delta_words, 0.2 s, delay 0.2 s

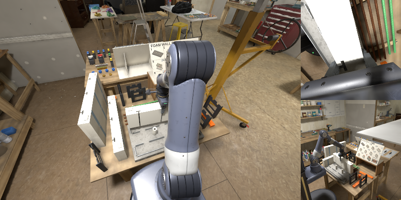R 70 605 495, -1 100 0, -24 0 97, 57. Base. Head -20 47. Camera 821, 0 73 68, 100 0 0

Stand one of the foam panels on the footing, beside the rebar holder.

R right 2 down 28 ccw 3 close 13 B500500500
